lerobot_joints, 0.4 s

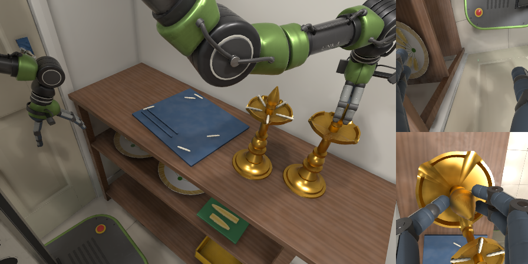R joints 23 38 62 13 -75 138, 668 -476 1098, -17 -17 -97, -94 -26 21, 29, tips 0 -24 146, 12 21 147, -12 22 147. L joints -10 -35 100 0 -95 0, 159 206 842, 17 -3 -98, -97 17 -17, 126, tips 0 75 145, 12 -74 147, -12 -74 147. Torso joints 839. Base. Camera 30 -569 1466, 55 51 -67, 72 -69 7
{"right_j1.pos": 22.9, "right_j2.pos": 38.2, "right_j3.pos": 61.7, "right_j4.pos": 13.1, "right_j5.pos": -74.5, "right_j6.pos": 137.7, "right_grip.pos": 23, "right_thumb_x.pos": 0.0, "right_thumb_y.pos": -24.3, "right_thumb_z.pos": 145.8, "right_index_x.pos": 11.5, "right_index_y.pos": 20.7, "right_index_z.pos": 147.0, "right_middle_x.pos": -11.5, "right_middle_y.pos": 22.0, "right_middle_z.pos": 146.9, "left_j1.pos": -10.3, "left_j2.pos": -35.1, "left_j3.pos": 100.2, "left_j4.pos": 0.2, "left_j5.pos": -95.1, "left_j6.pos": 0.2, "left_grip.pos": 100, "left_thumb_x.pos": 0.0, "left_thumb_y.pos": 75.2, "left_thumb_z.pos": 145.4, "left_index_x.pos": 11.5, "left_index_y.pos": -74.1, "left_index_z.pos": 146.5, "left_middle_x.pos": -11.5, "left_middle_y.pos": -74.1, "left_middle_z.pos": 146.5, "t1.pos": 838.8, "forward.pos": 0.0, "left.pos": 0.0, "turn_left.pos": 0.0}

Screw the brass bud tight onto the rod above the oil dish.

{"right_j1.pos": 23.0, "right_j2.pos": 38.3, "right_j3.pos": 61.4, "right_j4.pos": 13.2, "right_j5.pos": -74.4, "right_j6.pos": 138.6, "right_grip.pos": 8, "right_thumb_x.pos": 0.0, "right_thumb_y.pos": -6.6, "right_thumb_z.pos": 138.5, "right_index_x.pos": 11.5, "right_index_y.pos": 5.7, "right_index_z.pos": 142.1, "right_middle_x.pos": -11.5, "right_middle_y.pos": 7.6, "right_middle_z.pos": 142.0, "left_j1.pos": -10.3, "left_j2.pos": -35.1, "left_j3.pos": 100.2, "left_j4.pos": 0.2, "left_j5.pos": -95.1, "left_j6.pos": 0.2, "left_grip.pos": 100, "left_thumb_x.pos": 0.0, "left_thumb_y.pos": 75.2, "left_thumb_z.pos": 145.4, "left_index_x.pos": 11.5, "left_index_y.pos": -74.1, "left_index_z.pos": 146.5, "left_middle_x.pos": -11.5, "left_middle_y.pos": -74.1, "left_middle_z.pos": 146.5, "t1.pos": 838.8, "forward.pos": 0.0, "left.pos": 0.0, "turn_left.pos": 0.0}
